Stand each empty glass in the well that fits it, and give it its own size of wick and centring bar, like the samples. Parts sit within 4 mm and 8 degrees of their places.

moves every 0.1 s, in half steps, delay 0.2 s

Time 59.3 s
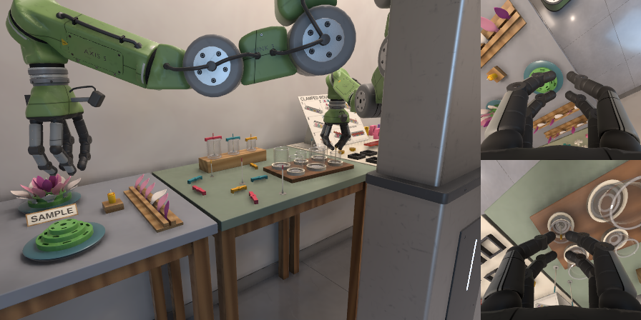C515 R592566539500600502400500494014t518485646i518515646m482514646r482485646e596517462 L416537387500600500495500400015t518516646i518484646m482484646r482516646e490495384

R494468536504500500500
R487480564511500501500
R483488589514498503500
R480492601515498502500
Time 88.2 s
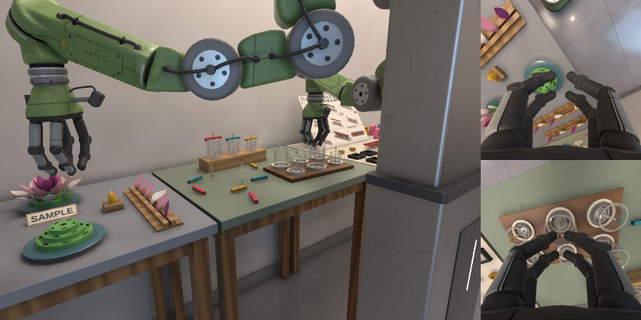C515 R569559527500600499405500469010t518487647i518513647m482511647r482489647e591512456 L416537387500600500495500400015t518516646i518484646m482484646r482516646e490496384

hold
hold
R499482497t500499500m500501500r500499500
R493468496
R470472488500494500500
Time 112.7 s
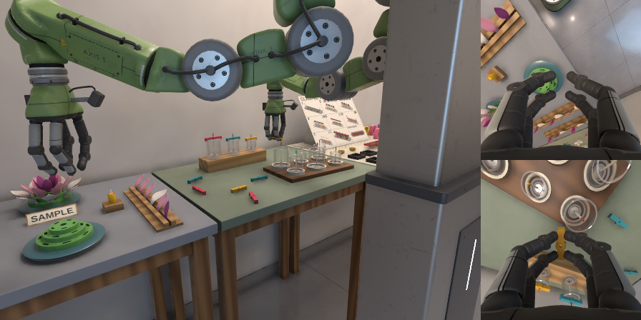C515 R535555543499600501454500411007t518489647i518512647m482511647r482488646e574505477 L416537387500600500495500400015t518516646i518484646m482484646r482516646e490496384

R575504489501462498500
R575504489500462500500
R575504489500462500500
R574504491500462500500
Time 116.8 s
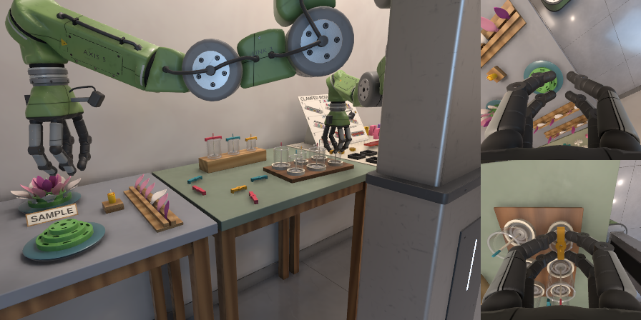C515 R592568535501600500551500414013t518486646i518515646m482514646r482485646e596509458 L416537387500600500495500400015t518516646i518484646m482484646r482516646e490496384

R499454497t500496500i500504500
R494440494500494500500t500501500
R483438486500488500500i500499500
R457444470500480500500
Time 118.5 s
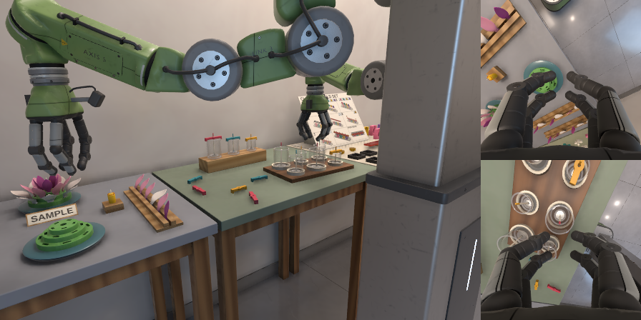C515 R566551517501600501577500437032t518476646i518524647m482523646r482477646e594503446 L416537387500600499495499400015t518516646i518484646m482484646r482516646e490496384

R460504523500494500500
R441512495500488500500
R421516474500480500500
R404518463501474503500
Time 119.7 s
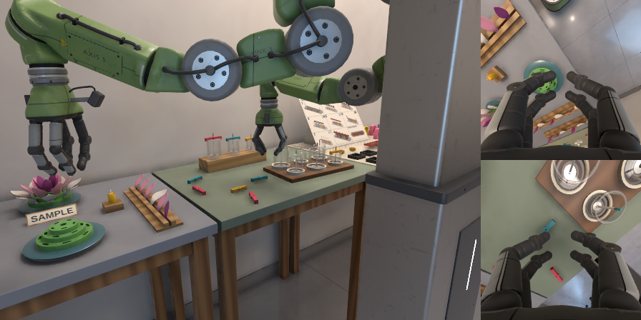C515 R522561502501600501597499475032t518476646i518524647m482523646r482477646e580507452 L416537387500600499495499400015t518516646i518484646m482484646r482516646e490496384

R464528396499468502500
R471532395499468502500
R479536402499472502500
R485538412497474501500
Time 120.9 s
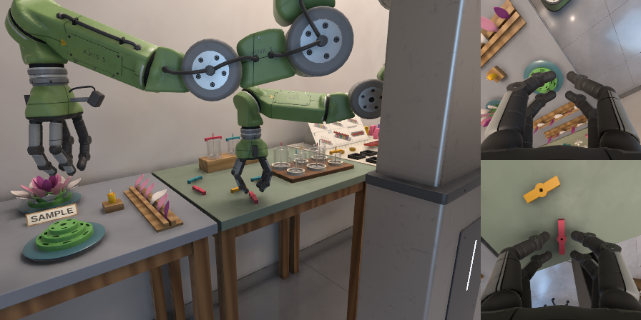C515 R507578461500600501598500520032t518476646i518524647m482524646r482477646e581514442 L416537387500600500495500400015t518516646i518484646m482484646r482516646e490496384

R505528503
R503532502t500505500i500495500
R503524499t500505500i500495500m500495500r500504500
R503514499t500505500i500495500r500504500
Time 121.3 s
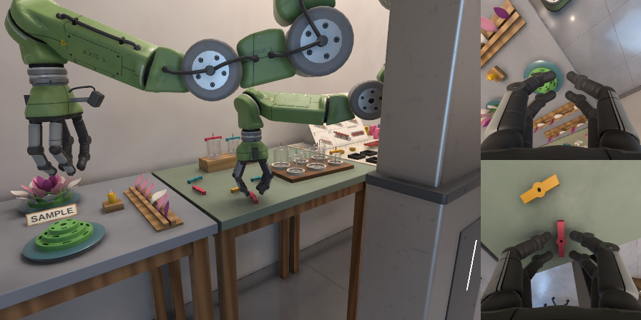C515 R507580462500600499598500520025t518480646i518520647m482520646r482479646e581515442 L416537387500600500495500400015t518516646i518484646m482484646r482516646e490496384

Rt500505500i500495500m500495500r500504500
Rt500505500i500495500m500495500r500504500
Rt500505500i500495500m500495500r500504500
Rt501500500i500499500m500495500r500504500
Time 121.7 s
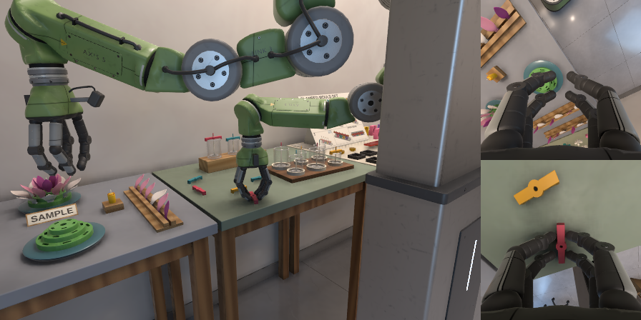C515 R507584462500600499598500520013t518486646i518515647m482515646r482483646e581516442 L416537387500600500495500400015t518516646i518484646m482484646r482516646e490496384

Rt500499500m500498500r500504501
Rt500504499i500495498m500497499r500502499
Rt500508497i500489496m500491496r500508496
Rt500512495i500484493m500485493r500513493
Ri500483493m500485493r500514494
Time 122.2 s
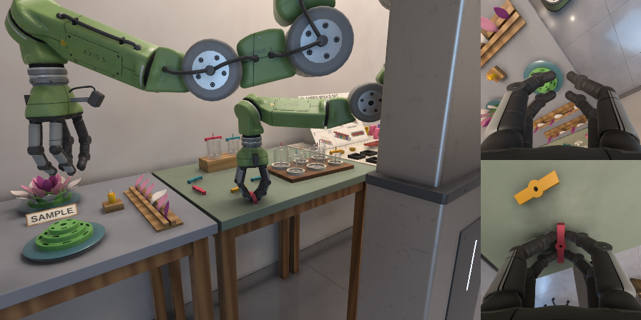C515 R507584462500600499598500519010t518487647i518513647m482512647r482487647e581516442 L416537387500600500495500400015t518516646i518484646m482484646r482516646e490496384

hold
R503498499r500513495
R504494500
R504474505500506500500
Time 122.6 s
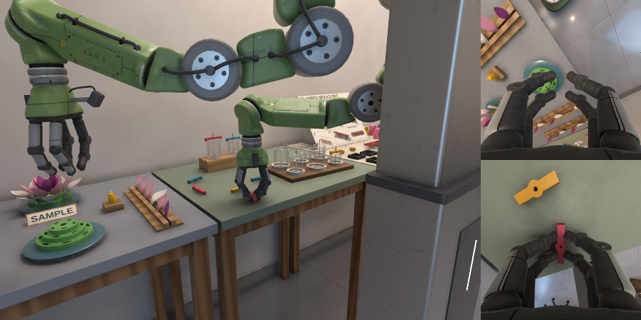C515 R507584462500600499598500519007t518489646i518512647m482511646r482488646e581516442 L416537387500600500495500400015t518516646i518484646m482484646r482516646e490496384

R508452514500514500500
R517440532500526500500
R524438552500534500500
R529444567500538500500
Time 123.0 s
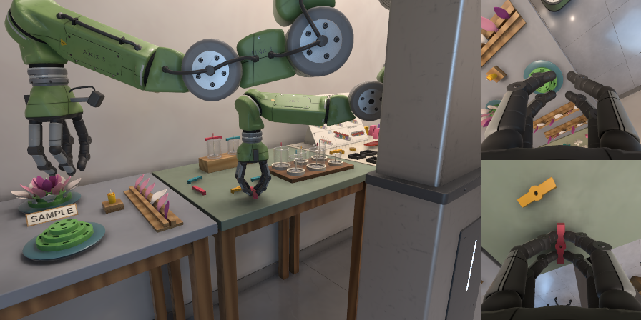C515 R507579463500600499599500515007t518489647i518512647m482511646r482488646e582515442 L416537387500600500495500400015t518516646i518484646m482484646r482516646e490496384

R533452573500540500500
R535460577501540498500
R536464579501538498500
R536468579501538498500
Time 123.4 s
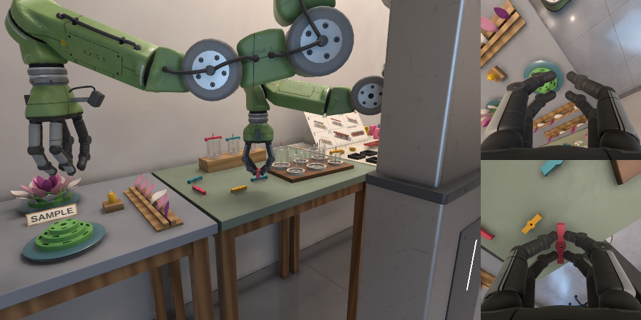C515 R513567476499600499599501488007t518489647i518512647m482511646r482488646e584512444 L416537387500600500495500400015t518516646i518484646m482484646r482516646e490496384

R537470582500540500500
R537472582500540500500
R537472582501538498500
R537472582501538498500
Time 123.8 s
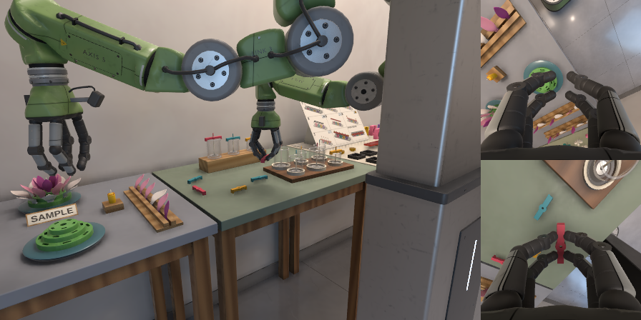C515 R520560493499600499592501460007t518489647i518512647m482511646r482488646e583509448 L416537387500600500495500400015t518516646i518484646m482484646r482516646e490496384

R538474580501538498500
R538474580503540499500
R538476580503538499500
R535482577500536500500
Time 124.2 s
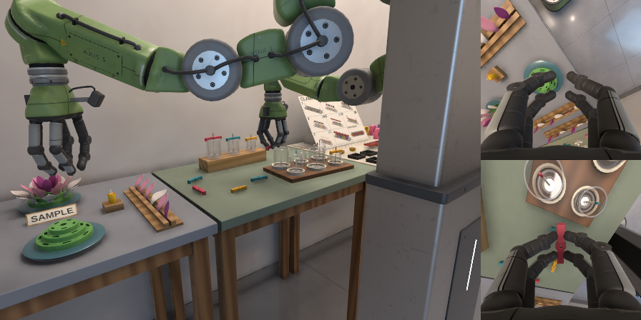C515 R528555510499600499577500436007t518489647i518512647m482511646r482488646e581507456 L416537387500600500495500400015t518516646i518484646m482484646r482516646e490496384

R534488571500534500500
R524500552502524501500t500511495i500484493r500512496
R515510531503514499500
R508510511
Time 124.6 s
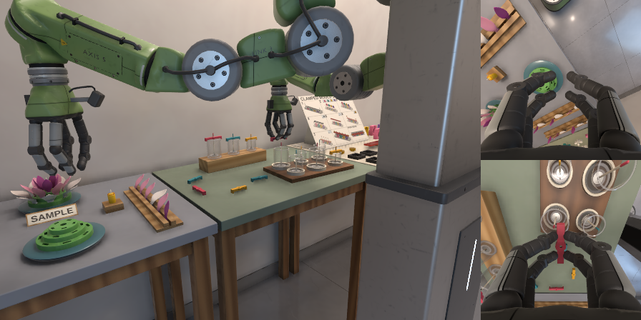C515 R535551527499600499557500418007t518489647i518512647m482511646r482488646e579504465 L416537387500600500495500400015t518516646i518484646m482484646r482516646e490496384

hold
hold
hold
hold
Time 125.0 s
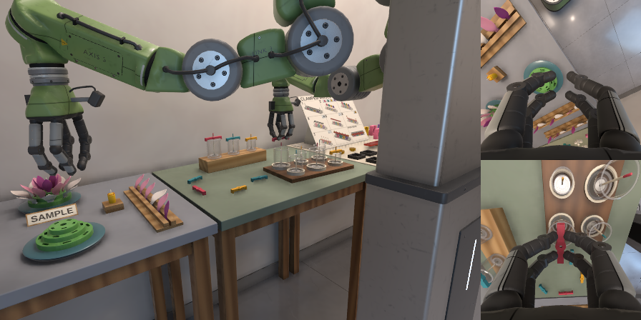C515 R537553531499600500552500414007t518489646i518512647m482511646r482487646e578505467 L416537387500600500495500400015t518516646i518484646m482484646r482516646e490496384

R503508499499502502500
R505516498
R505520498
R503520499
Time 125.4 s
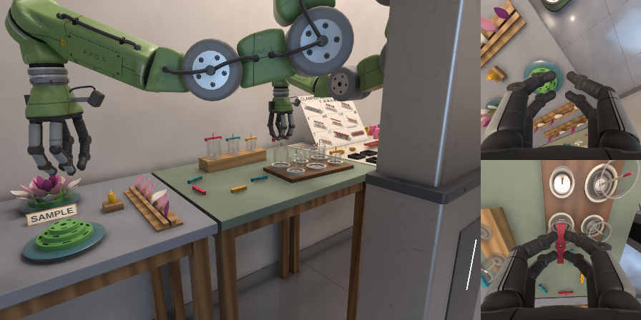C515 R537553531499600500551500414007t518489646i518512647m482511646r482487646e579505467 L416537387500600500495500400015t518516646i518484646m482484646r482516646e490496384

R503520499
R503518499
R503518499
R502516501
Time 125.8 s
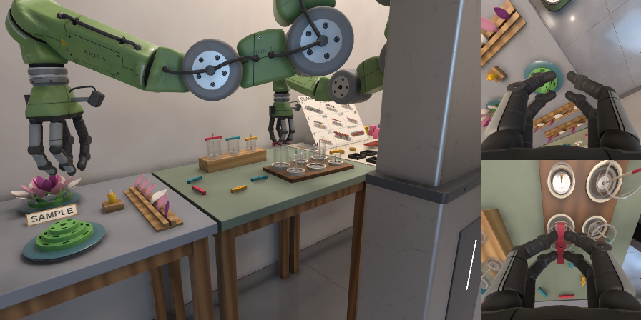C515 R537557531499600500551500414007t518489646i518512647m482511646r482487646e579507466 L416537387500600500495500400015t518516646i518484646m482484646r482516646e490496384

R503510499
R503502499
hold
hold
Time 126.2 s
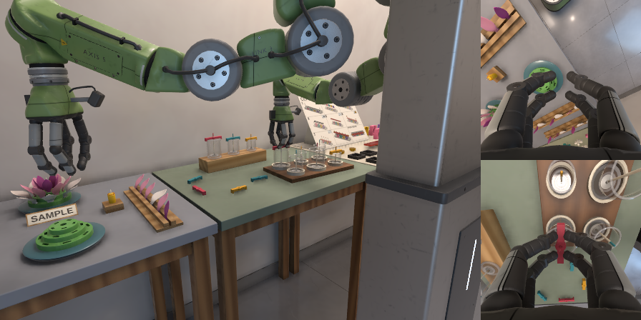C515 R538561531499600500551500414007t518489646i518512647m482511646r482487646e579509466 L416537387500600500495500400015t518516646i518484646m482484646r482516646e490496384

R501500498t500506498i500491497m500493498r500506498
Rt500499500i500499500m500499500r500501500
Ri500501500m500501500r500499500
R503500499t500498500i500502500m500501500r500498500
Rt500498500i500502500m500502500r500498500
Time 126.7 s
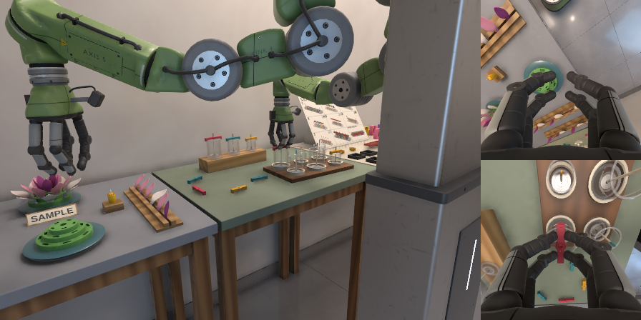C515 R538561531499600500551500414008t518488647i518512647m482511647r482487646e579509466 L416537387500600500495500400015t518516646i518484646m482484646r482516646e490496384

Rt500497500i500503500m500503500r500497500
Rt500490500i500510500m500510500r500491500
R503494499t500487500i500513500m500513500r500487500
R503478499t500487500i500513500m500513500r500490500
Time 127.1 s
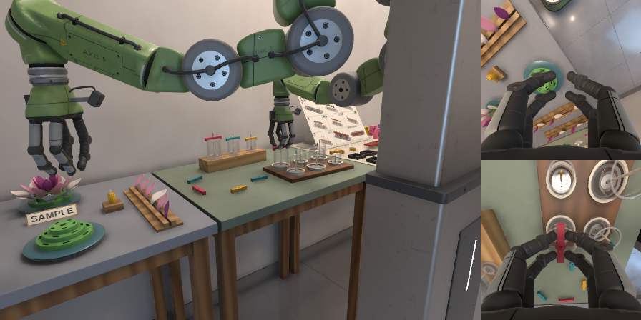C515 R538561531499600500551501414011t518487646i518514647m482513647r482485646e579509466 L416537387500600500495500400015t518516646i518484646m482484646r482516646e490496384

R501460498t500496500i500506500m500506500r500498500
R491456488t500501500i500499500m500500499
R480466470498498499500t500503500m500498500
R460484448m500498500
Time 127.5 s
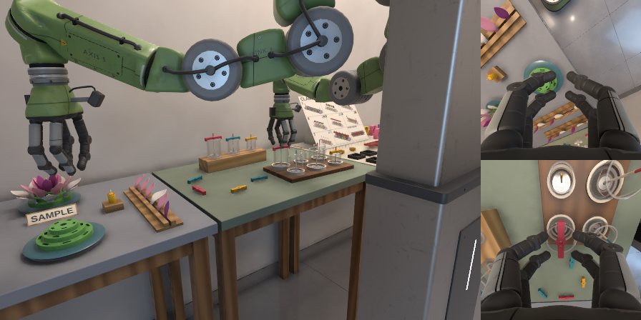C515 R537557531499600500551501414038t518473646i518527647m482526647r482474647e579507466 L416537387500600500495500400015t518516646i518484646m482484646r482516646e490496384

R447504431500498500500r500501500
R438518422500496500500
R439524420500496500500
R439530420500496500500
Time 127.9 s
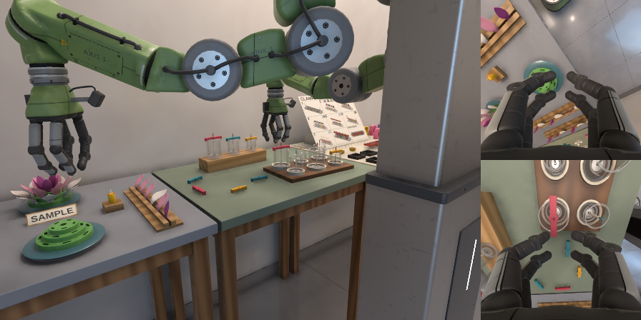C515 R529554521499600500552500415032t518476646i518524647m482524646r482476646e577507462 L416537387500600500495500400015t518516646i518484646m482484646r482516646e490496384

R441532421
R440532423499496502500
R440534423
R440538423500496500500
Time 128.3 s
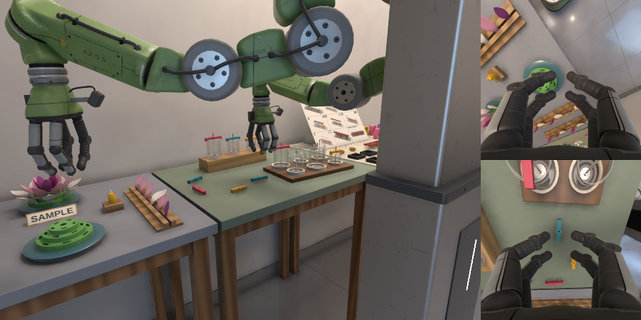C515 R516560505500600500554500416032t518476646i518524647m482524646r482476646e575511456 L416537387500600500495500400015t518516646i518484646m482484646r482516646e490496384

R443542425
R450544433499498502500
R458546444499498502500
R472542464499498502500
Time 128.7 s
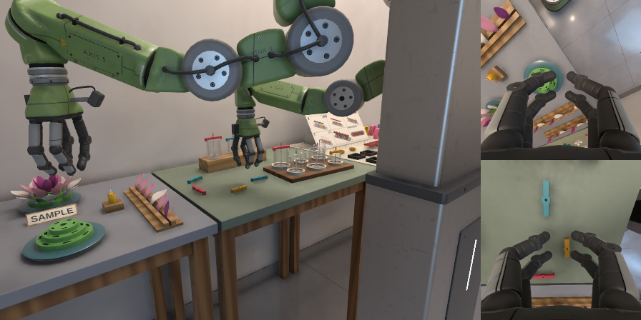C515 R502568489501600501557500418032t518476646i518524647m482524646r482477646e570514452 L416537387500600500495500400015t518516646i518484646m482484646r482516646e490496384

R489534483499498502500
R500520496
hold
R502498501
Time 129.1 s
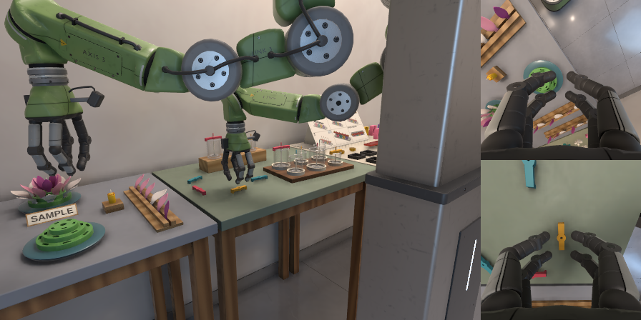C515 R495577480501600500558500418032t518476646i518524647m482524646r482477646e567517451 L416537387500600500495500400015t518516646i518484646m482484646r482516646e490496384

hold
hold
R504514500t500504500i500495500m500496500r500505500
R505526503
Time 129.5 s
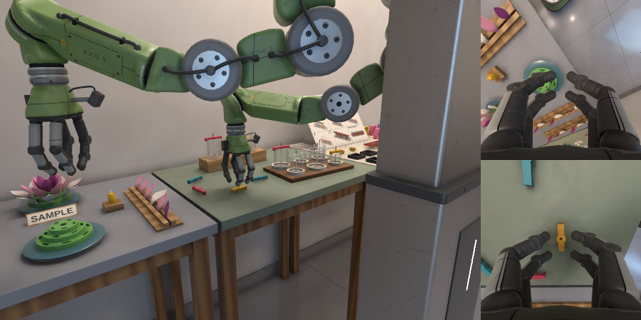C515 R495578480500600500558500418032t518476646i518524647m482524646r482477646e567517451 L416537387500600500495500400015t518516646i518484646m482484646r482516646e490496384

R503528502t500504500i500495500m500496500r500505500
R503522499t500504500i500495500m500496500r500505500
R504514497t500504500i500495500m500496500r500505500
Rt500504500i500495500m500496500r500505500
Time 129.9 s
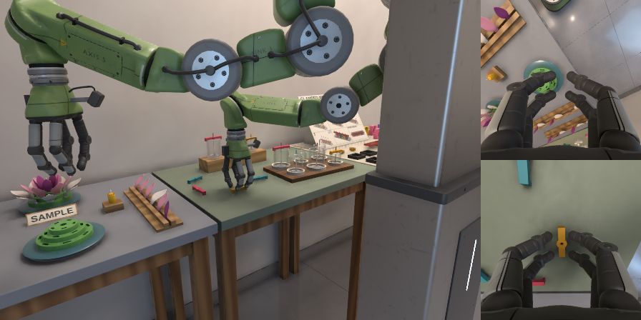C515 R496582481500600500558500418023t518480646i518519647m482520646r482481646e567518451 L416537387500600500495500400015t518516646i518484646m482484646r482516646e490496384

Rt500504500i500495500m500496500r500505500
Rt500504500i500495500m500496500r500505500
Rt500504500i500495500m500496500r500505500
Rt500499500i500499500m500495500r500502500
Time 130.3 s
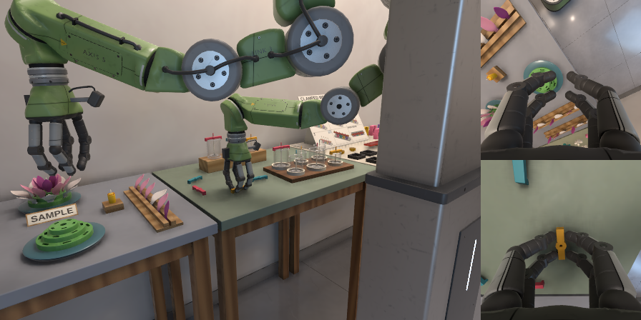C515 R496584480500600500558500418011t518486646i518513647m482515646r482487647e567518451 L416537387500600500495500400015t518516646i518484646m482484646r482516646e490496384

Rt500503499i500494497m500495498r500505498
Rt500507497i500488495m500490496r500511495
Rt500511495i500485493m500486493r500516492
Rm500487494r500515493
hold
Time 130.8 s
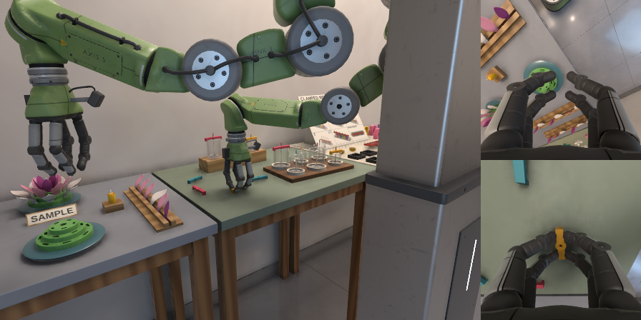C515 R496584480500600500558500418009t518486647i518511647m482513647r482489647e567518451 L416537387500600500495500400015t518516646i518484646m482484646r482516646e490496384

hold
R505474503
R508446507
R518430517499502502500
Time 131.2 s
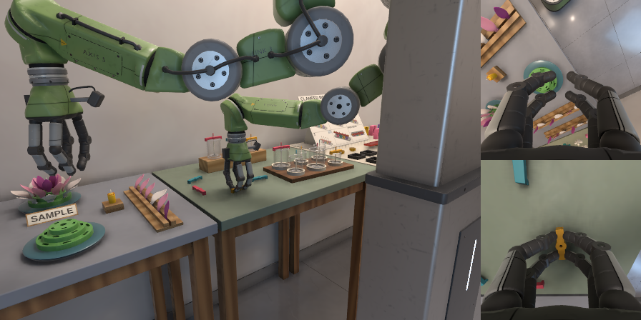C515 R496584480500600500558500418007t518488646i518511646m482513646r482490646e567518451 L416537387500600500495500400015t518516646i518484646m482484646r482516646e490496384

R531426526500504500500
R544430540500506500500
R555438553
R565452564499504497500
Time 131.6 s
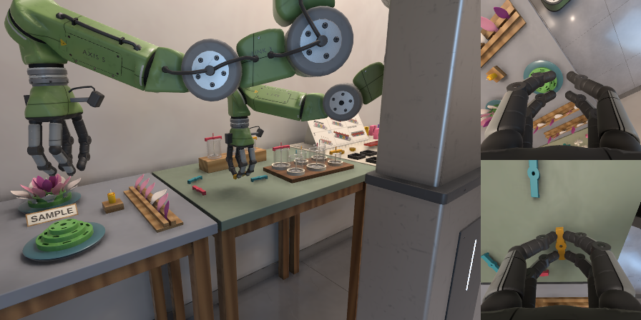C515 R499571484499600500557500418007t518488646i518511646m482513646r482490646e569516451 L416537387500600500495500400015t518516646i518484646m482484646r482516646e490496384

R571460569499504497500
R574470573501506498500
R575476576500506500500
R578480578501504498500
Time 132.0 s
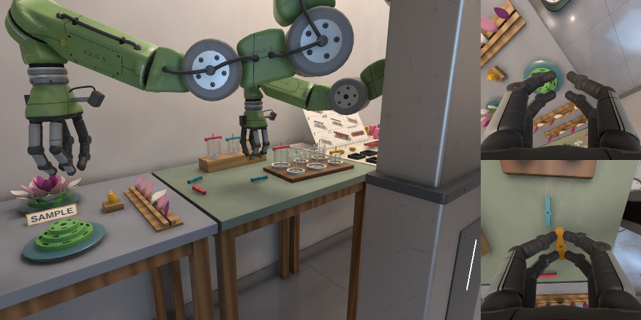C515 R512560496499600500554500416007t518488646i518511646m482513646r482490646e575512454 L416537387500600500495500400015t518516646i518484646m482484646r482516646e490496384

R579480576501504498500
R577482575501504498500
R576482574501506498500
R576482577501506498500
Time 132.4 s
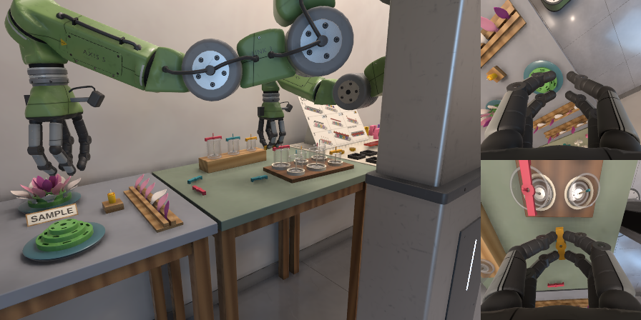C515 R528555512499600500551500414007t518488646i518511646m482513646r482490646e579510457 L416537387500600500495500400015t518516646i518484646m482484646r482516646e490496384

R577486575500504500500
R576492577500504500500
R574502573503506499500e511486538
R564516563
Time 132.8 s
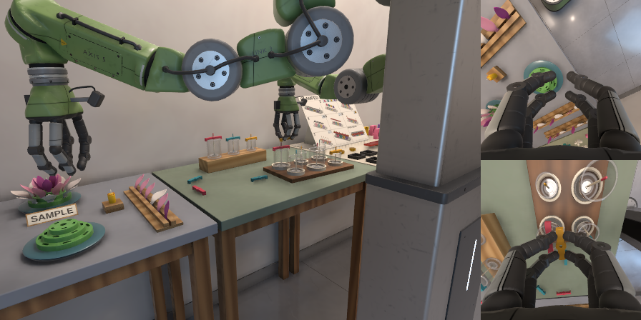C515 R544552528499600499548500412007t518488646i518511646m482513646r482490646e582507464 L416537387500600500495500400015t518516646i518484646m482484646r482516646e490496384

R550530546501504498500
R530536528
R514536512
R503522502
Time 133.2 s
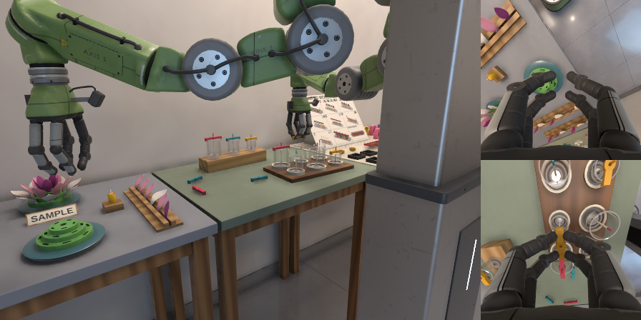C515 R557555541500600499545499411007t518488646i518511646m482513646r482490646e584505471 L416537387500600500495500400015t518516646i518484646m482484646r482516646e490496384

R501506498502500501500
hold
hold
hold
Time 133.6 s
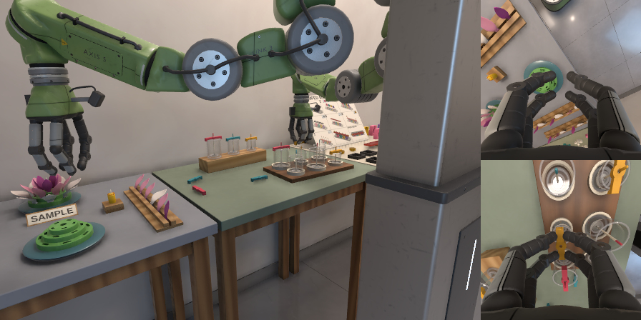C515 R559560543500600499544500410007t518488646i518511646m482513646r482490646e585507471 L416537387500600500495500400015t518516646i518484646m482484646r482516646e490496384

R504510497e501516498
R505520496503502499500e500520496
R504522497
R501522498
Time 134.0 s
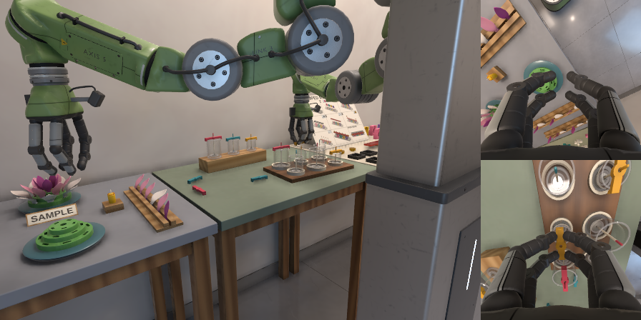C515 R559561543500600500544500410007t518488646i518511646m482513646r482490646e585509471 L416537387500600500495500400015t518516646i518484646m482484646r482516646e490497384

R501526498
R501522498
R503514499
hold
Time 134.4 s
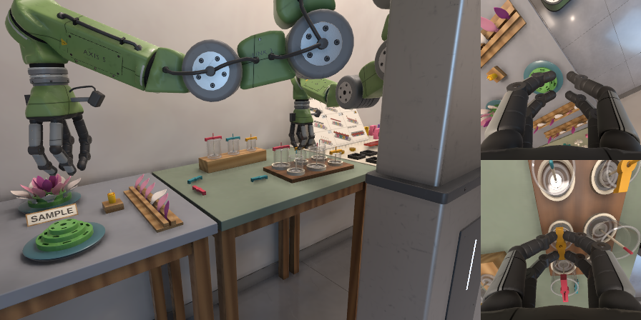C515 R559566543500600501543500410007t518488646i518511646m482513646r482490646e585511470 L416537387500600500495500400015t518516646i518484646m482484646r482516646e490497384

hold
hold
Rt500504498i500493497m500493497r500507497
R501502498t500499500i500499500m500499500r500501500
Ri500501500m500501500r500499500
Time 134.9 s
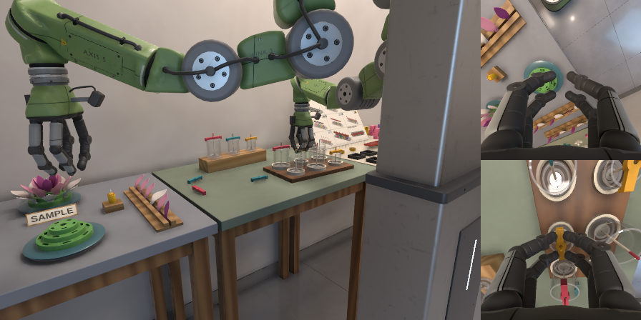C515 R559568543500600501543501410007t518488646i518511646m482513646r482490646e585512470 L416537387500600500495500400015t518516646i518484646m482484646r482516646e490497384

R503500499t500499500i500502500m500501500r500499500
Rt500499500i500502500m500502500r500498500
Rt500498500i500503500m500503500r500497500
R501498498t500492500i500512500m500510500r500488500
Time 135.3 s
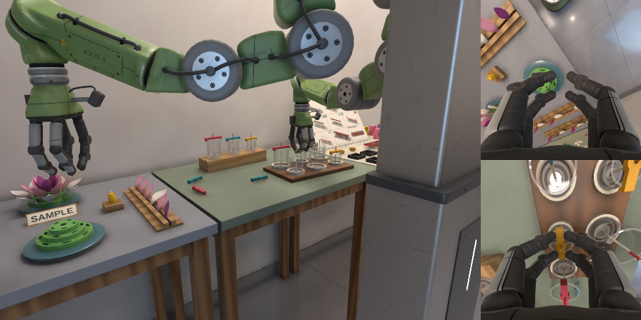C515 R559568543500600501543501410011t518485646i518513646m482515646r482488646e585512470 L416537387500600500495500400015t518516646i518484646m482484646r482516646e490497384

R501494498i500514500m500511500r500486500
R501474498i500509500m500507500r500490500
R499454497t500498500i500502500m500502500r500497500
R488442489m500499500r500501500
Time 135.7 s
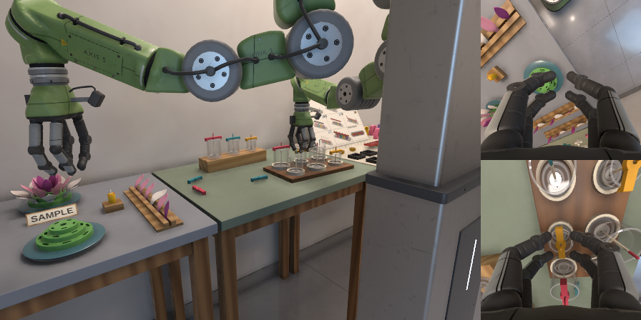C515 R559567543500600501543500410030t518478646i518524646m482524646r482477646e585512470 L416537387500600500495500400015t518516646i518484646m482484646r482516646e490497384

R472442476
R449450456498498499500
R430462441
R417476431
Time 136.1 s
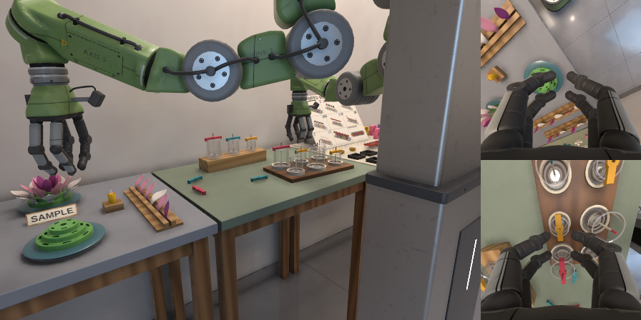C515 R555556539500600501543501410031t518477646i518524646m482524646r482476646e584508469 L416537387500600500495500400015t518516646i518484646m482484646r482516646e490497384

R414486427499498502500
R414494427
R418504429497498501500
R421518431497498501500
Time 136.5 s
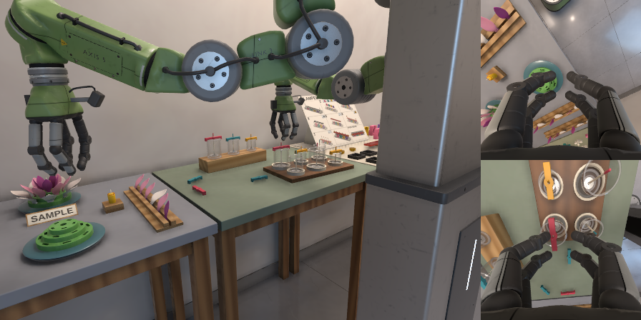C515 R539552527500600501545501411031t518477646i518524646m482524646r482476646e580507464 L416537387500600500495500400015t518516646i518484646m482484646r482516646e490497384

R429532438
R443550450499498502500
R455564461
R470576472499498502500
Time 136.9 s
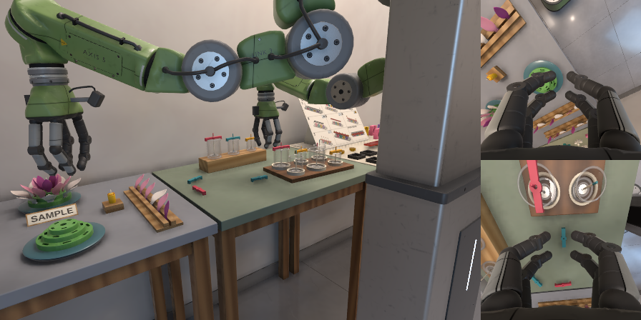C515 R521556512501600500546500411031t518477646i518524646m482524646r482477646e575510460 L416537387500600500495500400015t518516646i518484646m482484646r482516646e490497384

R480582482
R491570491
R499550497
R504526500
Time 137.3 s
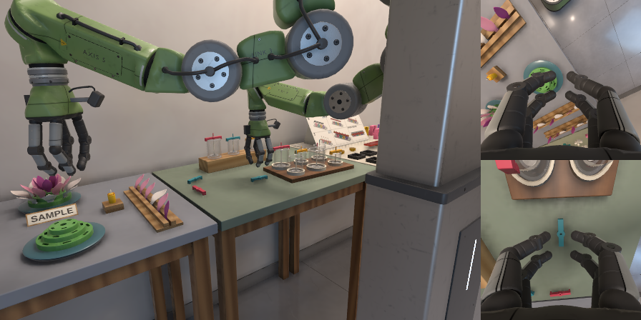C515 R514570507501600499547499412031t518477646i518524646m482524646r482477646e573516458 L416537387500600500495500400015t518516646i518484646m482484646r482516646e490497384

hold
hold
hold
R506514501502498501500t500504500i500496500m500496500r500504500
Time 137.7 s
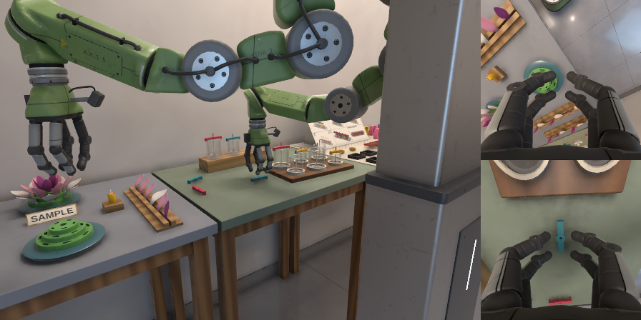C515 R514577506500600500547499412031t518477646i518524646m482524646r482477646e573519457 L416537387500600500495500400015t518516646i518484646m482484646r482516646e490497384

R508530502
R508532502t500504500i500495500m500496500r500504500
R503524502t500504500i500496500m500496500r500504500
R502512501t500504500i500496500m500496500r500504500
